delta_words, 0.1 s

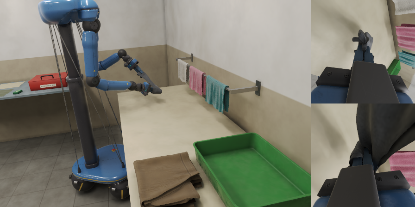R -41 586 1818, 82 37 44, 41 -91 1, 7. L -157 446 1907, 65 75 -11, 62 -61 -50, 7. Base. Camera 702, -3 36 93, 100 7 0

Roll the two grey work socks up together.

R right 0 tipaway 7 cw 3 tipleft 4 close 6 L right 1 down 3 away 1 tipnear 1 cw 1 close 7 B500500500
